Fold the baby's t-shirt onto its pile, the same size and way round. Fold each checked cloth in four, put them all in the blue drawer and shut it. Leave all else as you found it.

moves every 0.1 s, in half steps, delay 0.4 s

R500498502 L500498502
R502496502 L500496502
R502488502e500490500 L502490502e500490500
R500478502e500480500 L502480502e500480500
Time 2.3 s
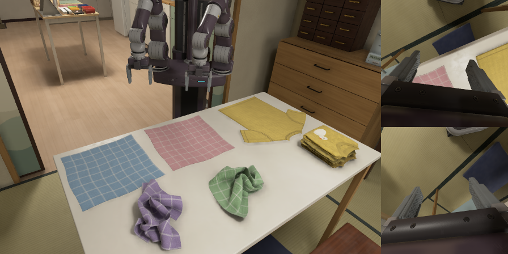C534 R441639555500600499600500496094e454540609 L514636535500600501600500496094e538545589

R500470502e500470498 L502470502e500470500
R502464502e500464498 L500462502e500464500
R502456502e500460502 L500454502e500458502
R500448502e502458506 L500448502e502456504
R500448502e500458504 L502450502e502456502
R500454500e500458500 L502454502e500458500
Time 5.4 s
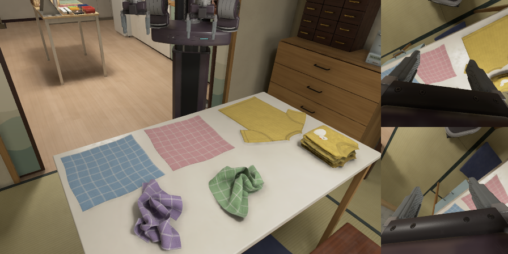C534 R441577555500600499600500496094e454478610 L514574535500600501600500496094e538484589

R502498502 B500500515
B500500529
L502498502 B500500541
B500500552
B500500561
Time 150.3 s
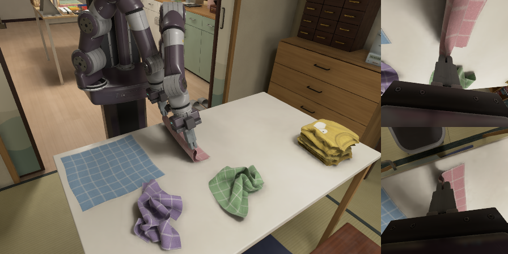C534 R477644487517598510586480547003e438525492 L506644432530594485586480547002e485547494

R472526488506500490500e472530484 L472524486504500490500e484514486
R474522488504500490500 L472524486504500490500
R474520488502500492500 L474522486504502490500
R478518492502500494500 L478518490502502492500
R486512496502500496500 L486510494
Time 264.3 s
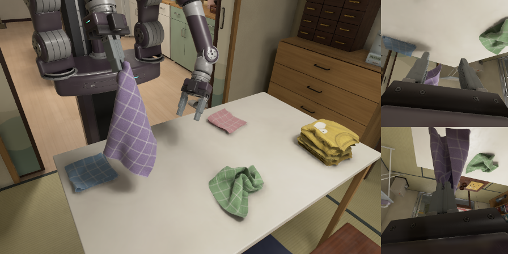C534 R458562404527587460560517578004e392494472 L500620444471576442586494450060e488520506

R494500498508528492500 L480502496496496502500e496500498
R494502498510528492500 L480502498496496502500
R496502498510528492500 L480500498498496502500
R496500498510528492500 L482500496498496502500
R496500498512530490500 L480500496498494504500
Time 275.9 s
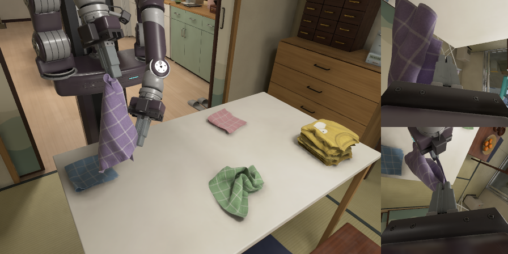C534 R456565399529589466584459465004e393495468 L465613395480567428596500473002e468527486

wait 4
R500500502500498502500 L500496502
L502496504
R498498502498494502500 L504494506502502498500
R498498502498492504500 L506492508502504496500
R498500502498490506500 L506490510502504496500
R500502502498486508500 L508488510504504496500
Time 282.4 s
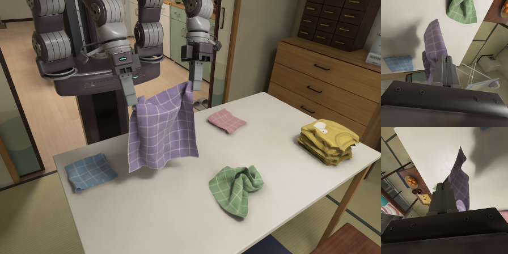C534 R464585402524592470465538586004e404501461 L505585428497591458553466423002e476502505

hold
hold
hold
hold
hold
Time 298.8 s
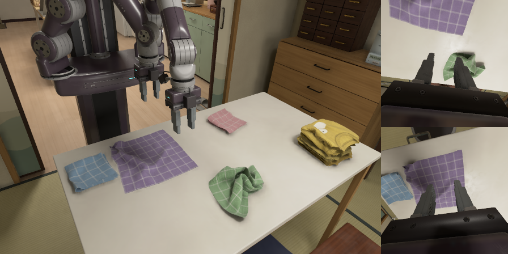C534 R467612464500600500584500554040e421504474 L498612416505600493584500554041e477520476

hold
hold
R512500506
hold
hold
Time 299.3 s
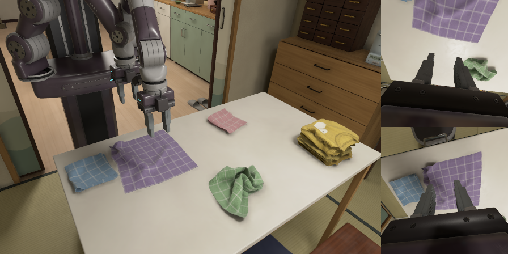C534 R448612458501600500585499553040e404504469 L478612410506600493585499553041e460520471

hold
hold
hold
hold
R498506502e500508500 L498504502e500508500
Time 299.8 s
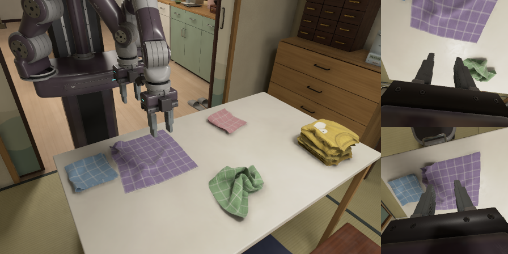C534 R450612459500600500584500553040e404504470 L481612410505600493585500553041e460520471

R496518502e500522500 L496518502e500522500
R498534500e500536500 L496534500e500538498
R500546500e504544498 L498546500e502546496
R498552502e508546498 L500552502e502548496
R498546502e504542498 L500546502e502544498
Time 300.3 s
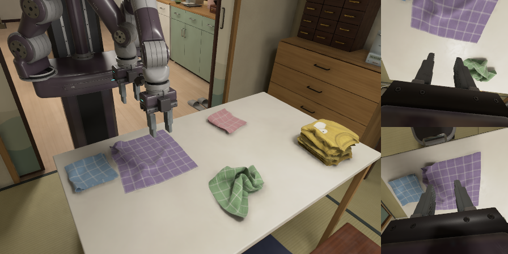C534 R450613459500600500584500553040e404505470 L481613410505600493585500553041e460520471

R498538502e500540500 L498538502e500542500
R498536502e498540500 L498536502e500540500
R498536500e498540500 L498534500e500540500
R498526500e494536500 L498526502e500536504
R498512502e494520500 L498512502e500522504
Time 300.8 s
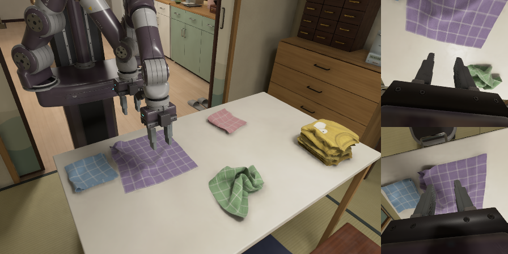C534 R450625459500600500584500554040e405516469 L481625410505600493585500553041e460532470

hold
hold
hold
hold
R500506500 L500506500
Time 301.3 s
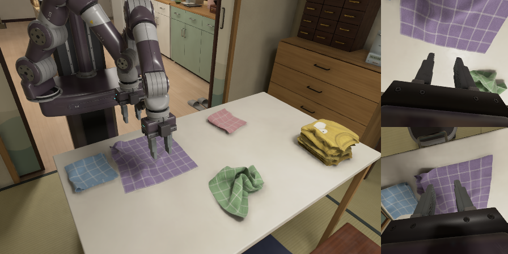C534 R450633459500600500584500554040e404525470 L480634410505600493585500553041e460541471

R500516502 L500514500
R502530504 L500526502502500502500
R502540504 L500538502504500502500
R502548504 L502546502504500502500
R504552504 L502550502504500502500
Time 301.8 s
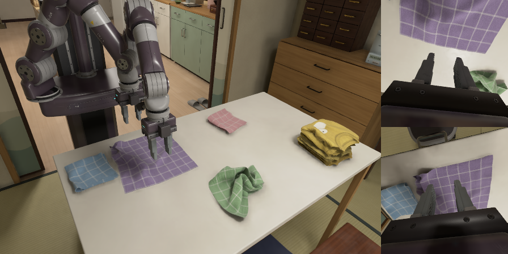C534 R450634459500600500584500554040e404525469 L481635410505600493585500553041e460541471

R502554504 L502550502504498502500
R502550504 L500548502502498502500
R502542504 L500540502502500502500
R500532504 L500532500502500502500
R498524502 L500526502502500502500
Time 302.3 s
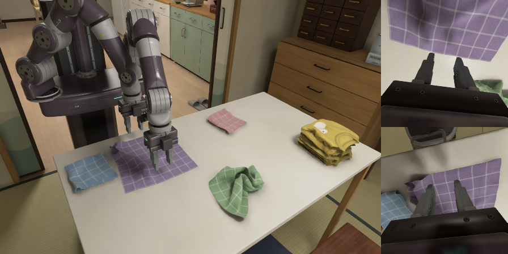C534 R451647460499600500584500554040e412531468 L481646411503600497585500553041e462548466

R498518500 L498520502
R498514500 L498516502502500500500
R498512502 L498514500
R500508502 L498512500
R500504500 L498506500
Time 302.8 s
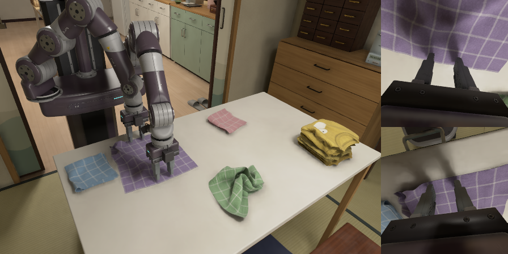C534 R452657460500600500584500554040e419538467 L482656411500600499584500554041e464555462

R498504500 L498504502500500500497
hold
hold
hold
hold
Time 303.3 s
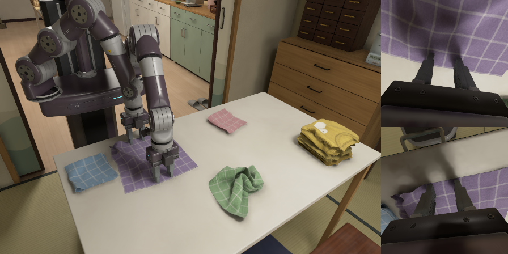C534 R452659460500600500584500554039e421540467 L482659410500600500584500554040e465558461

R498504500500500500494 L500504502500500500495
hold
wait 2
R498504500500500500493 L500504502502500500494
hold
L498504502500500500500
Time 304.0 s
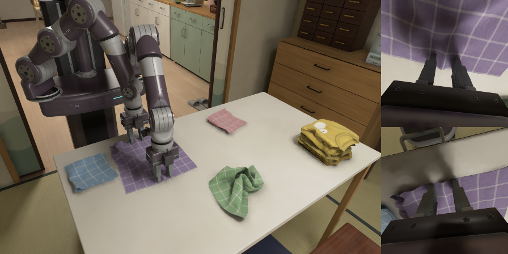C534 R452659460501600500585499553034e421540467 L482659410500600499584500554033e465558461

hold
R498504500498498502494 L498504502500500500493
hold
R498504500500500500500
hold
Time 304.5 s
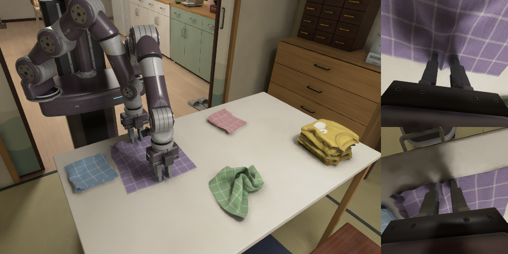C534 R452659460501600500585499553027e421540467 L482659410500600500584500554027e465558461

R498504500500500500494 L500504502500500500494
hold
hold
hold
R498504500500500500494 L498504502502500500495
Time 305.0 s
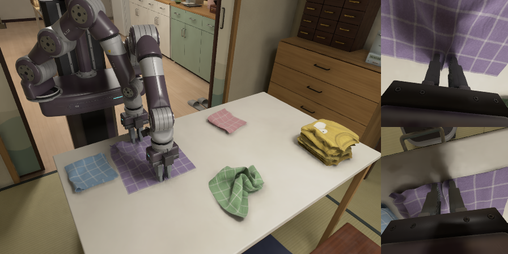C534 R452659460500600500584500554021e421540467 L482659410500600500584500554021e465558461

hold
L498504502500500500497
L498504502500500500495
R498504502500500500497
L500504502500500500504
R498504500500500500504
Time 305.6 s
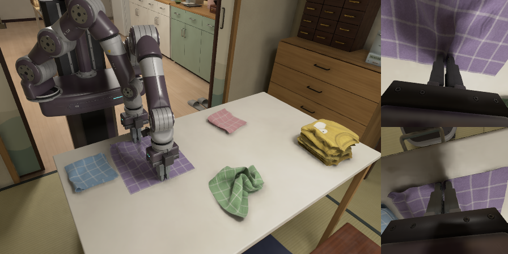C534 R452659460500600500584500554009e421540467 L482659410500600500584500554010e465558461

hold
hold
R498504502498500500495 L500504502500500500495
hold
R498504500500500502500
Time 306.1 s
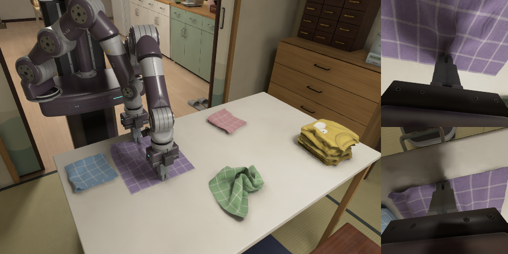C534 R452659460501600500584499554004e421540467 L482659410500600500584500554003e465558461

hold
hold
hold
hold
hold
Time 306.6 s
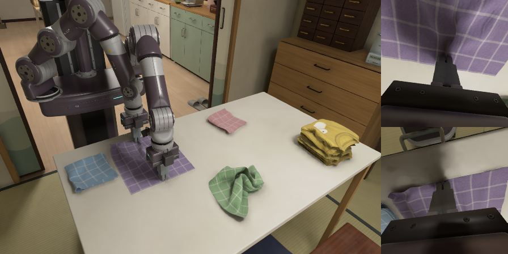C534 R452659460500600500584500554003e421540467 L482659410500600499584500554002e465558461

R500496502 L502496504
R504486504 L504486506498500498500
R510470508 L510470508494500496500
R512456512 L512454512492500496500
R516446516 L516444514492500494500
R520440516 L520438516492500492500
R522434514 L522434516490500492500
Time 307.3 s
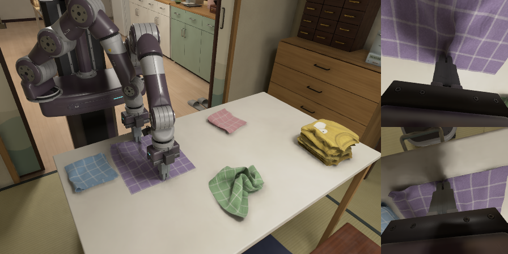C534 R453658460500600500584500554003e420540467 L483658411501600498584500554002e465557462

R522432514 L522432514490500494500
R520434516 L520432516490500494500
R520438516 L520436516490500492500
R518444514 L518444514492500494500
R514452510 L514452510494500496500
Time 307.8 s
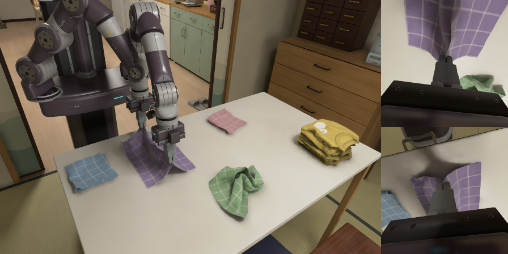C534 R458642464500600500584500554003e414532471 L488642415507599489584500554002e464543471

R510466508 L510466508496500496500
R506478506 L506478506496498496500
R502490502 L502488502
L498494500500500500500
L498498500
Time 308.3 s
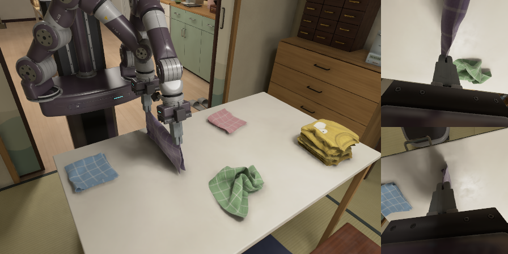C534 R463626468500600500584500554003e408528474 L493626418512597481585500553002e463533481

hold
hold
R498498502
hold
hold
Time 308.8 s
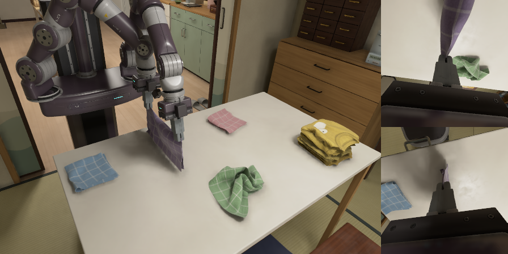C534 R464624468500600500584500554003e408527474 L494624418513597480584500554002e463531483

hold
hold
hold
hold
hold
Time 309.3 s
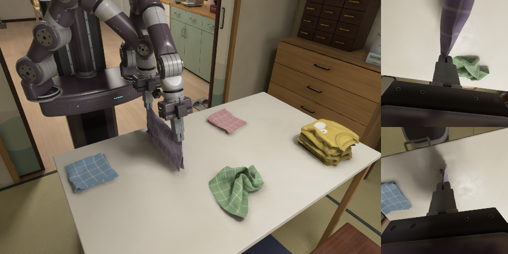C534 R464624468500600500584500554003e408527474 L494625418513597480584500554002e463531483

hold
hold
hold
hold
R502500504 L502498504
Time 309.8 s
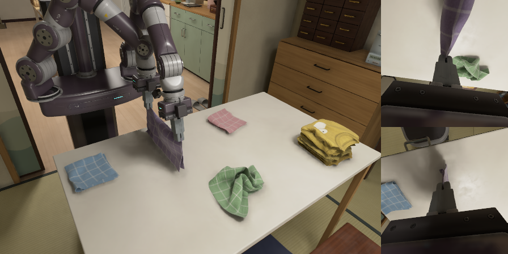C534 R464624468500600500584500554003e408527474 L494625418513597480584500554002e463531483

R508500508 L510500508
R516500512 L516500514
R518502514 L518502516
R516502514 L516502512
R510504510500500498500 L510502508
R502504502 L500504502500500498500
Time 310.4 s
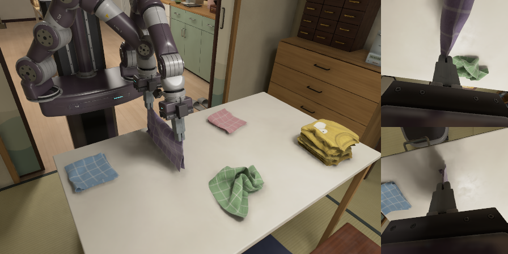C534 R465625469500600500584500554003e409528475 L495625419513597480584500554002e463531483

R492506496 L492506498
R484508492502500498500 L486506492500500496500
R480510490502500496500 L480508490
R476510488502500496500 L476510488500500496500
R474510486502500496500 L474512486500500496500
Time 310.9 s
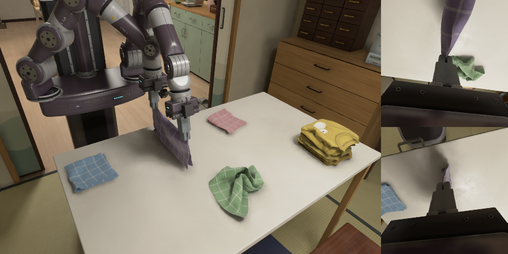C534 R469626471500600500584500554003e412530476 L499626422513597480584500554002e465531484

R474512486502500496500 L474512484502500496500
R476512486 L474512486502500496500
R478510486502500498500 L476512488502500496500
R478510488502500496500 L476510488
R476510488502500496500 L478510486502500496500
